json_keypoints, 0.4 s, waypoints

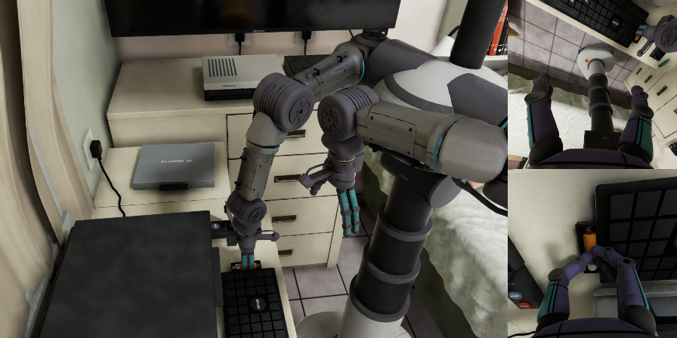R 333 -113 28, 0 0 -100, 33 94 0, 0, tips 0 -6 96, 8 5 96, -8 5 96. L 273 63 317, 0 0 -100, 0 -100 0, 83, tips 0 50 96, 8 -49 97, -8 -49 97. Camera 594 415 750, -37 -70 -61, -89 45 1
{"right": {"points": [333.5, -112.5, 147.9, 330.2, -121.9, 27.9, 336.8, -103.1, 27.9], "thumb": [0.0, -5.9, 95.8], "index": [7.6, 4.7, 96.3], "middle": [-7.6, 4.9, 96.2]}, "left": {"points": [272.8, 63.2, 436.7, 272.6, 11.6, 316.7, 272.7, 114.8, 316.7], "thumb": [0.0, 50.0, 96.0], "index": [7.6, -49.3, 96.7], "middle": [-7.6, -49.3, 96.7]}}

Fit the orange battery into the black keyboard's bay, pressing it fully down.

{"right": {"points": [333.1, -112.6, 133.4, 329.6, -122.0, 13.4, 336.2, -103.1, 13.4], "thumb": [0.0, -0.5, 93.6], "index": [7.6, 1.8, 95.2], "middle": [-7.6, 0.3, 95.3]}, "left": {"points": [272.5, 63.5, 436.6, 272.3, 11.8, 316.6, 272.4, 115.0, 316.6]}}
